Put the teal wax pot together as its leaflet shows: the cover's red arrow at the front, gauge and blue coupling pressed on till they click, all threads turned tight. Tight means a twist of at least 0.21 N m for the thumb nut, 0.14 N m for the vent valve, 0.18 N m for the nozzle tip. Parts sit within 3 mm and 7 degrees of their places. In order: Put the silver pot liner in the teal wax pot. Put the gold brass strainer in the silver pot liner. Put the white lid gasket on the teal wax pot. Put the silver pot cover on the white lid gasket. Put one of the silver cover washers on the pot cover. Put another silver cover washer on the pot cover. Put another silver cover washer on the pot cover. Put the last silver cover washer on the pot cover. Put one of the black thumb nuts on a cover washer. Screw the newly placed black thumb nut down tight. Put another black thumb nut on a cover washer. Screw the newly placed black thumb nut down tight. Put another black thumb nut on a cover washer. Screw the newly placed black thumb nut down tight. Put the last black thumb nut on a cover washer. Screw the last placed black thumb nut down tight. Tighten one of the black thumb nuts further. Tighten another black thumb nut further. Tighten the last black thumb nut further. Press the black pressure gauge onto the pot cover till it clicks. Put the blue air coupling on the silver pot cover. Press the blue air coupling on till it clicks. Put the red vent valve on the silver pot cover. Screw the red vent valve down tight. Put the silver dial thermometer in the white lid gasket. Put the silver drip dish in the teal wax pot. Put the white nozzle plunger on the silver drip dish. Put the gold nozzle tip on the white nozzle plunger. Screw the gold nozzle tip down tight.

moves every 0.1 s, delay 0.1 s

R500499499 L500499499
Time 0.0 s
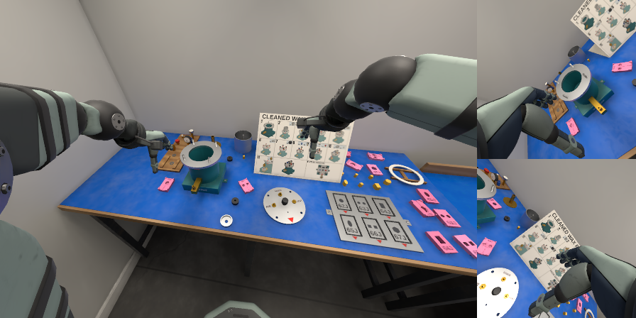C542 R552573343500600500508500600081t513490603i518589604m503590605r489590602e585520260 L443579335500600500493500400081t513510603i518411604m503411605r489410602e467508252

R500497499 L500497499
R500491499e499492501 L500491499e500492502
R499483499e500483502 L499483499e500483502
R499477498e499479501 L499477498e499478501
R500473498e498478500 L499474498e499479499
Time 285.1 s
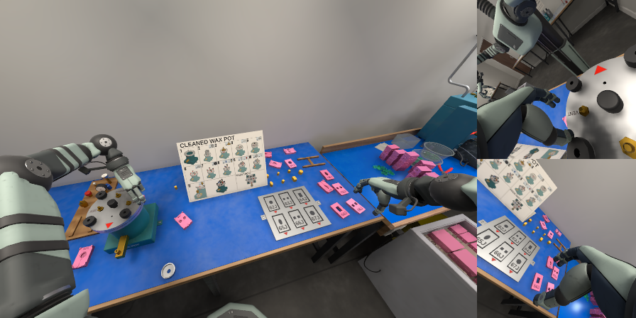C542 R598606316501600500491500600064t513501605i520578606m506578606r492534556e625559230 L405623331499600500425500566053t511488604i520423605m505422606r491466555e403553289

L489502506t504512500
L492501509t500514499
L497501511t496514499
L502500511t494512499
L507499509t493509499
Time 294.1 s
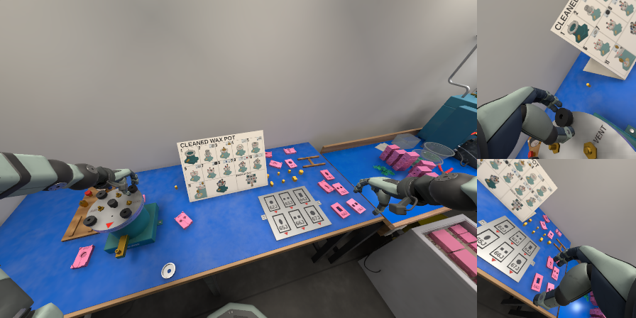C542 R598606316501600500491501600064t513501605i520578606m506578606r492534556e625558230 L397623341499600501506501400039t513487605i520435605m505435605r491466555e405525266

hold
L501500499
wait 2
L500499499
hold
Lt500498500i500502500m500502500
Lt500495500i500505500m500505500
Lt500495500
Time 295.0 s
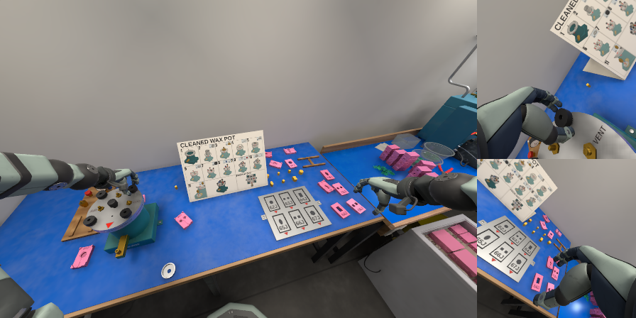C542 R598606316501600500491501600064t513501605i520578606m506578606r492534556e625558230 L397623341500600501506501400039t513486605i520436605m505435605r491466555e405525266

Lt500495500i500505500m500505500
Lt500495500i500505500m500505500
Lt500496500i500505500m500505500
Lt500501500i500505500m500505500
Lt500497499i500501499m500501499
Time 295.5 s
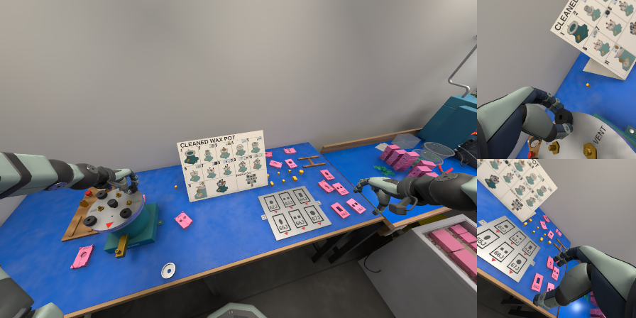C542 R598606316501600500491501600064t513501605i520578606m506578606r492534556e625558230 L397623341499600501506501400026t513481605i520443606m505442606r491466555e405525266

Lt500492498i499503499m500503498r500500499
Lt501487497i499504499m500504498r500500497
L500499498500503499500i499505499m500505498e494503499
L500500499500521499500e486509497
L499501499500539500500i499506498m500506498r500500498
L499500498500547500500t499489498r500500498
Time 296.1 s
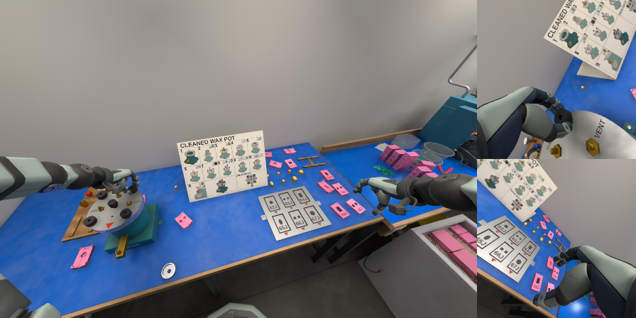C542 R598606316501600500491500600064t513501605i520578606m506578606r492534556e625559230 L397624341500600500484500401024t514479604i520443605m505443605r491466553e402528266

L500501498499548500500r500500498
L500501499500548500500
L500501498500545499500t496490497i500506499r500500498
L500501498500528500500
L500501498500510500500t493489497r500499498
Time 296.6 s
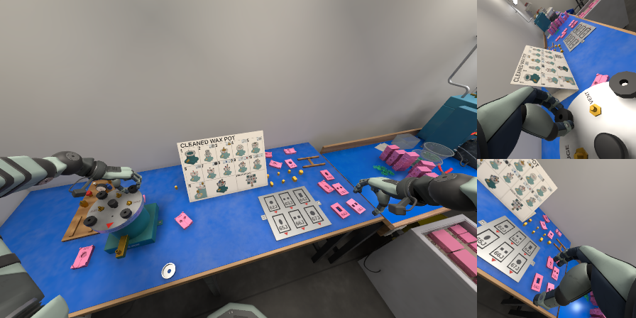C542 R598606316502600500491501600064t513501605i520578606m506578606r492534556e625558230 L397624340500600500415500448023t518479604i519443605m505443605r492466550e396540272

Lt491490497r500499498
hold
L500501498499504500500t491487496i499508498m501506498r500499499
L500501499499524500500t493478493i499513497m500510497
L500501499500540500500t494473490i498515495m500513495
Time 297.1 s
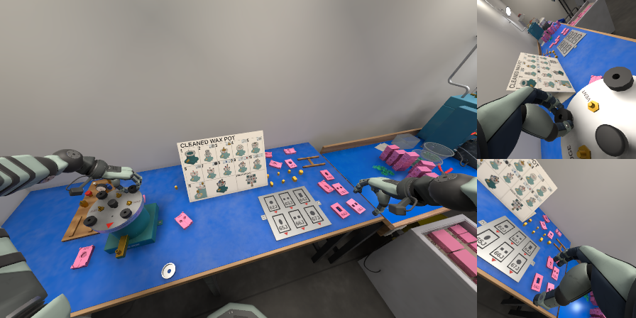C542 R598606316501600500491500600064t513501605i520578606m506578606r492534556e625559230 L397624340500600500409500458023t517479604i520443605m505443605r491465547e396542274

L499501499500530500500
Lt492473489
L500501498500503500500t490474489i499516495
hold
Lt488474489
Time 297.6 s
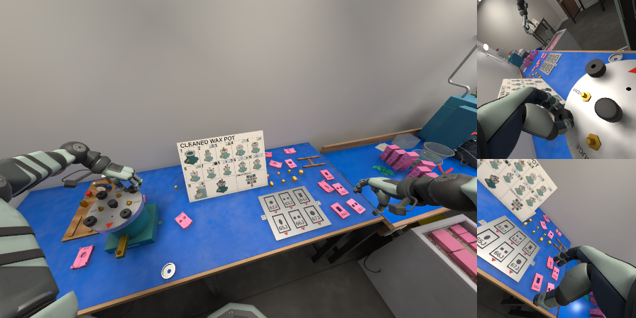C542 R598606316501600500491501600064t513501605i520578606m506578606r492534556e625559230 L397624340500600500400500491021t519477604i519443605m503444605r491464547e395551280

L500501498500504500500
L500501498500523500500
L500501499500540500500t487474489
L500501499499530500500
L500501498499512500500
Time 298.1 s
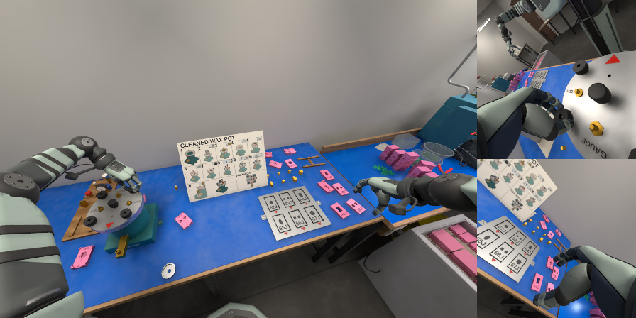C542 R598606316501600500491501600064t513501605i520578606m506578606r492534556e625559230 L397624341500600500404500528022t519477604i520443605m503444605r491464547e396559285

hold
hold
L499501498500525500500
L499501499500544500500e523522525
L500501500500532500500t485475489i498514495m503515494
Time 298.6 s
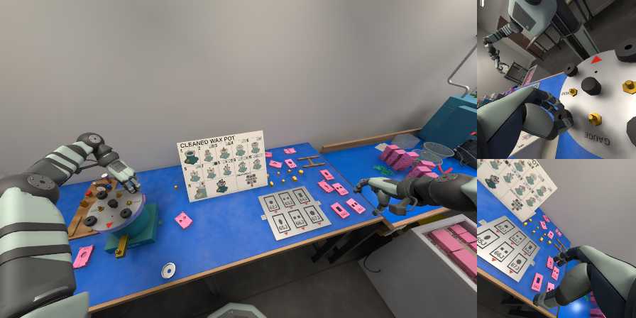C542 R598606316501600500491500600064t513501605i520578606m506578606r492534556e625559230 L396624340499600499416500553018t519475603i520446605m503442605r491464547e399564289

L503500503t486479490i498511496m502518492
Lt498479491m501515494
hold
hold
Lt496488495i498505498m501510496r500500501
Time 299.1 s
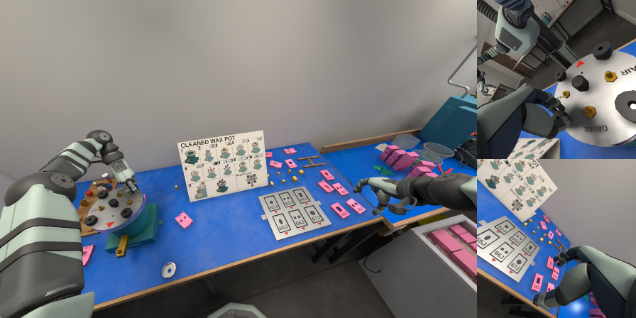C542 R598606316502600500491500600064t513501605i520578606m506578606r492534556e625558231 L396624340500600498427501568014t521471602i520448604m504441605r491464547e403567294

Lt493503501i500495501m501501499r500501504
Lt492514502i500489501m501494500r500500506
Lt491516502i500488501m501494500r500501505
Lt489516501i499490500m501494500r500501504
Lt496507500i500496500m501497500r500501503
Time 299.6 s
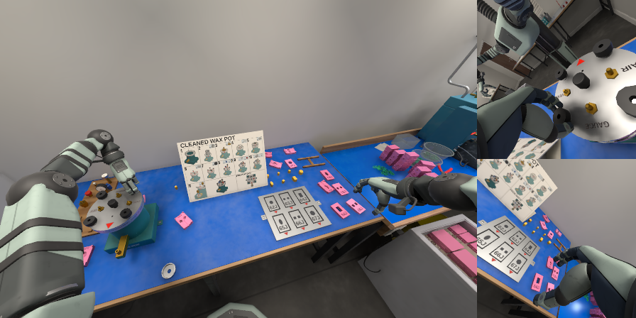C542 R598606316502600499491501600064t513501605i520578606m506578606r492534556e625558230 L396625341500600499427500569035t514484604i520436605m505436605r492465553e403567293

Lt499501500m500499500
Li500501500
Lt501498500m500501500
Lt501499500
hold
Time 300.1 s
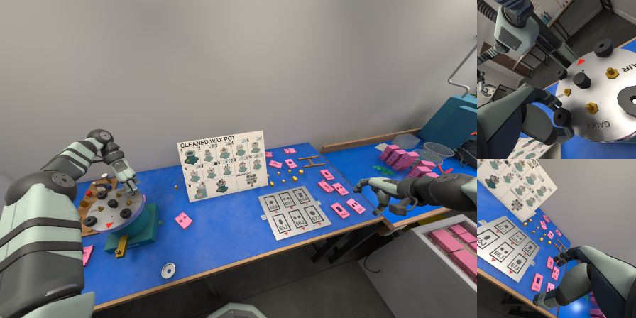C542 R598606316502600500491500600064t513501605i520578606m506578606r492534556e625559230 L396624341499600499427500568040t512487604i520435605m505435605r492466555e403566293

hold
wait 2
L501499498
L501499497
hold
hold
